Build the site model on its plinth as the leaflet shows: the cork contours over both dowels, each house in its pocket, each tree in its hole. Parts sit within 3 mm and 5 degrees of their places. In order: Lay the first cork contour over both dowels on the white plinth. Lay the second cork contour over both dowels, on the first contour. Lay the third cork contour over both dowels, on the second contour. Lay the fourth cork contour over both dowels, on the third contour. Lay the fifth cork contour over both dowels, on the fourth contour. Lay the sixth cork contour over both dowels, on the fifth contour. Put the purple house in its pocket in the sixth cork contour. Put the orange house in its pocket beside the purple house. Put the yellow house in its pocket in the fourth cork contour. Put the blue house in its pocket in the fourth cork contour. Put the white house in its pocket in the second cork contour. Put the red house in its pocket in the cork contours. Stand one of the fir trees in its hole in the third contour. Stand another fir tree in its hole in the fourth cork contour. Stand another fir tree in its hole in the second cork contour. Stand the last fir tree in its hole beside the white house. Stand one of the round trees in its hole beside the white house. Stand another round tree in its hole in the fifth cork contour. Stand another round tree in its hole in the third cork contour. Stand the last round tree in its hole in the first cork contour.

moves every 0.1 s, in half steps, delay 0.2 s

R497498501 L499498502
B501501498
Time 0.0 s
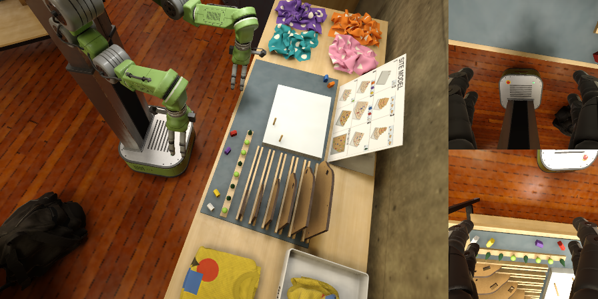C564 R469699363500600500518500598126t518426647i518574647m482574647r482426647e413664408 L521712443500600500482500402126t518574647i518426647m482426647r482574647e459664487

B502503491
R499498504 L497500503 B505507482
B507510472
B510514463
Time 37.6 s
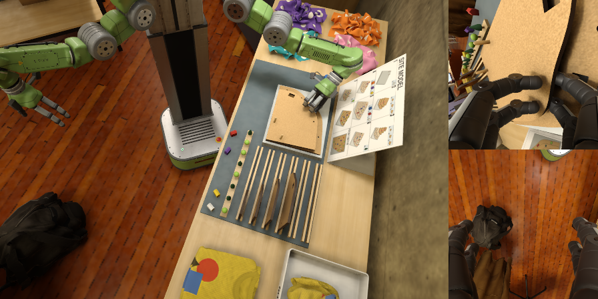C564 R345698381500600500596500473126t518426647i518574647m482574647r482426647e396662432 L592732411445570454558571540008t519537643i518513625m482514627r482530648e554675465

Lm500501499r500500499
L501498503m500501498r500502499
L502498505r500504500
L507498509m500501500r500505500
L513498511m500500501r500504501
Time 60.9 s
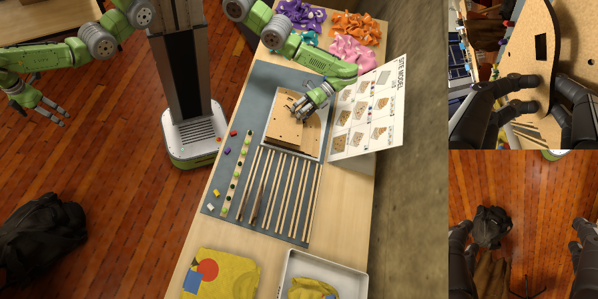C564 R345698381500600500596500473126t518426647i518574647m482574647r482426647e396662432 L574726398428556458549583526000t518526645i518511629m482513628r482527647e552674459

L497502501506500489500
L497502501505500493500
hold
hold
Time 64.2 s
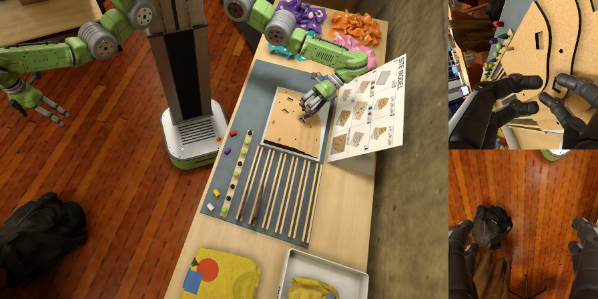C564 R345698381500600500596500473126t518426647i518574647m482574647r482426647e396662432 L582720401436566460560575527017t518547635i518514626m482513626r482532647e551671460

L422502390479508444500
L420510385478506441500
L420510383478506441500
L420510385478508441500
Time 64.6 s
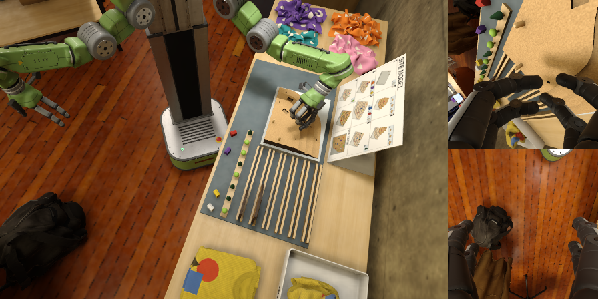C564 R345698381500600500596500473126t518426647i518574647m482574647r482426647e396662432 L569719380460580454585551516017t518547635i518514626m482513626r482532647e533682459

L420510385477508439500
L422512385477506439500
L422514384479506440500
L425516387480506442500
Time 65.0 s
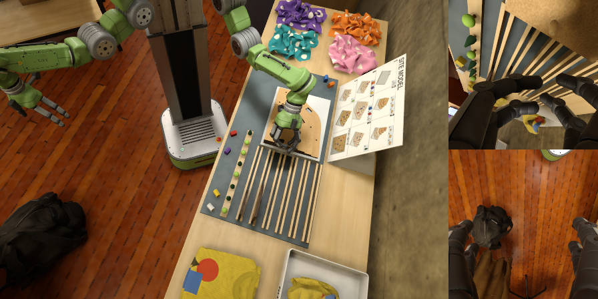C564 R345698381500600500596500473126t518426647i518574647m482574647r482426647e396662432 L553721356492582443599513506017t518547635i518514626m482513626r482532647e521688457

L430520393481506447500
L443524410483506458500
L457526430487504470500
L475524455493502485500
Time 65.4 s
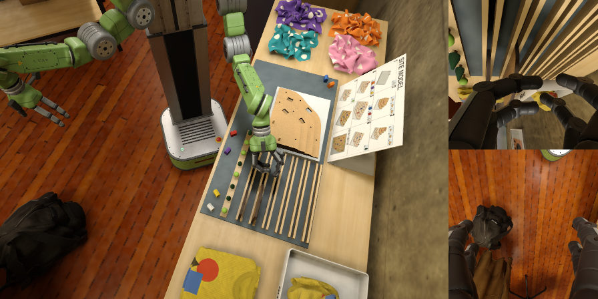C564 R345698381500600500596500473126t518426647i518574647m482574647r482426647e396662432 L539724333520571433597475502017t518547635i518514626m482513626r482533647e514688450

L489518477
L498510493
L502504501500500500500
hold
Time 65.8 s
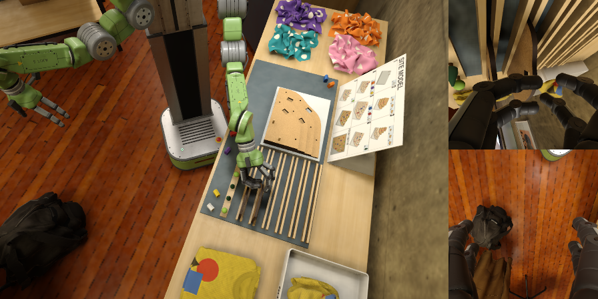C564 R345698381500600500596500473126t518426647i518574647m482574647r482426647e396662432 L534728324526566430594465501017t518547635i518514626m482513626r482532647e512688445

hold
L505502498
L509506493
L504514489
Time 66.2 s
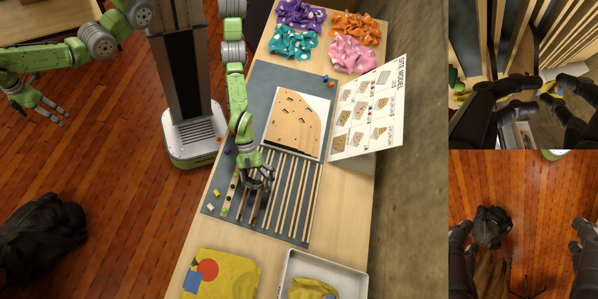C564 R345698381500600500596500473126t518426647i518574647m482574647r482426647e396662432 L534729323526566429594465501017t518547635i518514626m482513626r482532647e512688445

L496520486
L493522483
L495520483
L496516488
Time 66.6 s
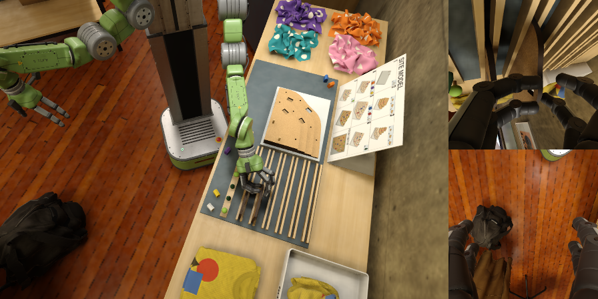C564 R345698381500600500596500473126t518426647i518574647m482574647r482426647e396662432 L534733320526566430594465501017t518547635i518514626m482513626r482533647e512686441

L496510492
L498506499
hold
hold
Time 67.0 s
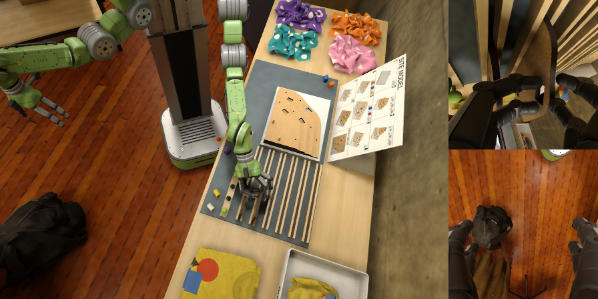C564 R345698381500600500596500473126t518426647i518574647m482574647r482426647e396662432 L533735318526566430594465501017t518547635i518514626m482513626r482533647e512685439

Lt500487504r500492501
Lt500488505r500488498
Lt500489505r500487498
Lt500487503r500486497
Lt500485501i500500501m500501500r500486497
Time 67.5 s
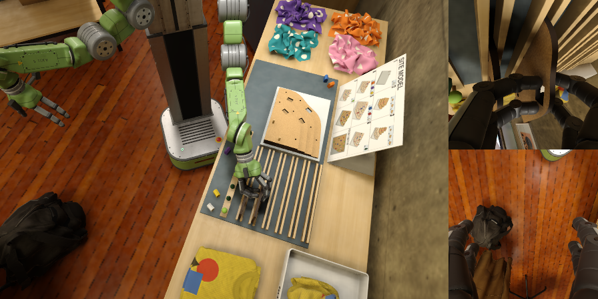C564 R345698381500600500596500473126t518426647i518574647m482574647r482426647e396662432 L533735318526566430594465502007t518536639i518513626m482513626r482528647e512685439

Lt500483499
Lt500479495m500504498
Lt500479495i500503500m500506498r500488496
Lt500479495i500505499m500507496
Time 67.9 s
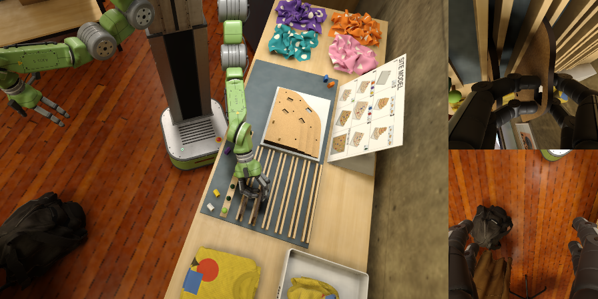C564 R345698381500600500596500473126t518426647i518574647m482574647r482426647e396662432 L533735318526566430594465502000t518528643i518511627m482511627r482526648e512685439

hold
hold
L497500501
L499494502
L499482502499498502500
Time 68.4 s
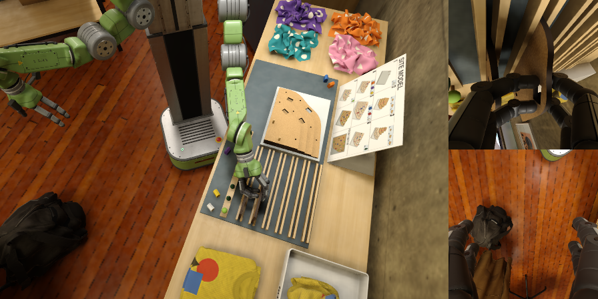C564 R345698381500600500596500473126t518426647i518574647m482574647r482426647e396662432 L533735318526566430593465502000t518526645i518511628m482511628r482526648e512685439

L499468502499496497500
L500454506495492490500
L503446516495486485500
L510444531496480488500
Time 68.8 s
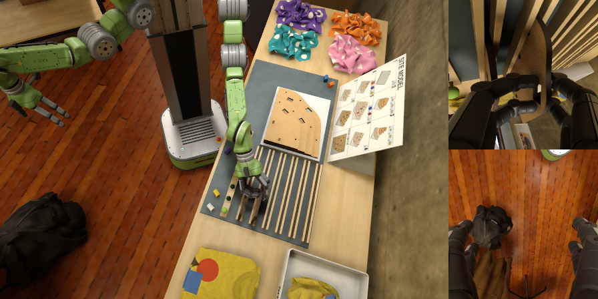C564 R345698381500600500596500473126t518426647i518574647m482574647r482426647e396662432 L533731318529565430593463503000t518525646i518510629m482511628r482526647e511685439

L520446545499478497500i500505496m500503498
L532460564505484517500i500507495
L544470581511490536500i500509493m500505496e523510542
L550480594516496552500i500508495m500507496e535508540
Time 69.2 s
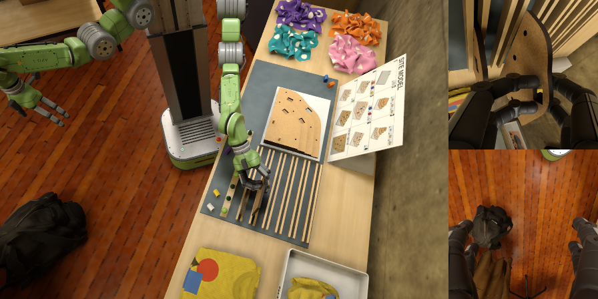C564 R344698381500600500596500473126t518426647i518574647m482574647r482426647e396662432 L536720325541562433590459516000t518524646i518510628m482511627r482525647e511687445

L551486601519502562500e541502534
L553488603520504564500i500507497m500507498
L553490603521504567500
L553492603521502567500
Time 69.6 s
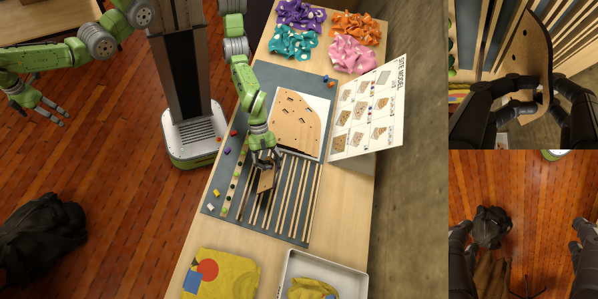C564 R345698381500600500596500473126t518426647i518574647m482574647r482426647e396662432 L545717344515580442599492515000t519524645i518510627m482512627r482525647e518688453

L553496603519502566500
L553498603519504566500
L555500604519504566500
L555504602520504564500
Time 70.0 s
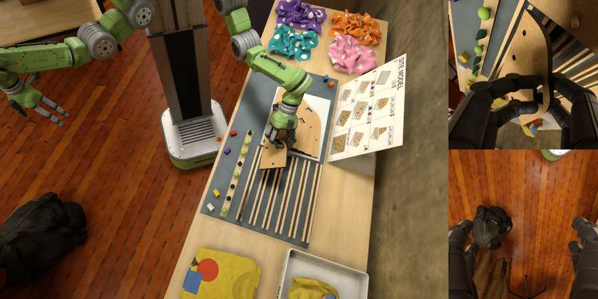C564 R345698381500600500596500473126t518426647i518574647m482574647r482426647e396662432 L554716365476585454593535515000t519524645i518510627m482512627r482526647e529683455

L550508598519502562500
L541512582516502552500
L531514564511502540500
L518512540508502526500
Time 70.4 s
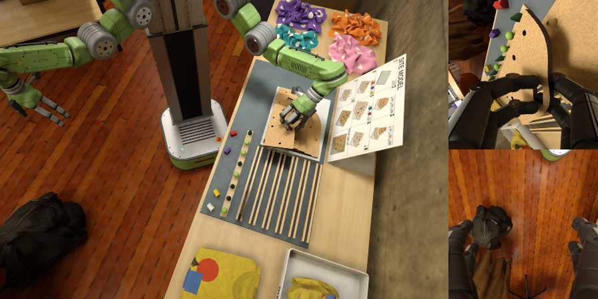C564 R345698381500600500596500473126t518426647i518574647m482574647r482426647e396662432 L564717385440572465570569521000t519524645i518510627m482512627r482526647e543675455

L507510522
L501504509503500503500
hold
hold
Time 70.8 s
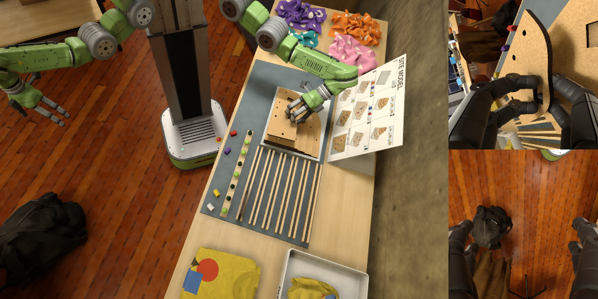C564 R345698381500600500596500473126t518426647i518574647m482574647r482426647e396662432 L567720392429563469558578524000t519524645i518510627m482512627r482526647e548672455

hold
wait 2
L499504502498502499500
L499510502496504499500
L499520502494506498500
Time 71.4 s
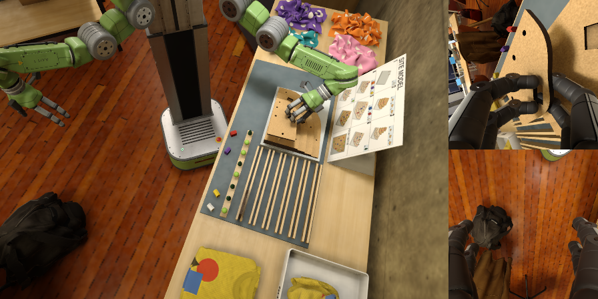C564 R345698381500600500596500473126t518426647i518574647m482574647r482426647e396662432 L567720392429563469558578524000t519524645i518510627m482512627r482526647e548672455

L499528502494506498500
L499528502
L499522504
L499514502501500496500
